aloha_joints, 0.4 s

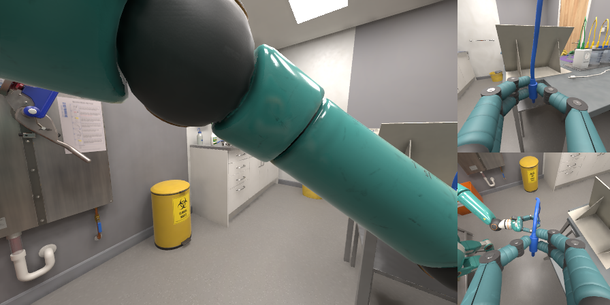R joints 106 112 -77 88 -41 80 -135, 433 -434 391, 44 54 -71, 77 -64 0, 6, tips 0 -12 144, 12 11 146, -12 12 146. L joints 101 -6 -112 59 -15 -51 -140, 558 -312 118, 77 -64 -4, -64 -76 -9, 7, tips 0 12 144, 12 -12 146, -12 -13 146. Torso joints 477. Base. Camera 198 22 241, 96 24 -14, 24 -97 0
[1.756, -0.101, -1.947, 1.033, -0.270, -0.886, -2.438, 0.06, 0.000, 0.012, 0.144, 0.012, -0.012, 0.146, -0.012, -0.013, 0.146, 1.857, 1.948, -1.341, 1.528, -0.717, 1.388, -2.360, 0.05, 0.000, -0.012, 0.144, 0.012, 0.011, 0.146, -0.012, 0.012, 0.146, 0.477, 0.000, 0.000, 0.000]

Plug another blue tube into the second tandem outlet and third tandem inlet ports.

[1.755, -0.102, -1.947, 1.030, -0.270, -0.885, -2.438, 0.00, 0.000, -0.014, 0.129, 0.012, 0.009, 0.136, -0.012, 0.008, 0.136, 1.856, 1.948, -1.342, 1.526, -0.715, 1.388, -2.362, 0.00, 0.000, 0.013, 0.130, 0.012, -0.009, 0.137, -0.012, -0.011, 0.136, 0.477, 0.002, -0.006, -0.005]
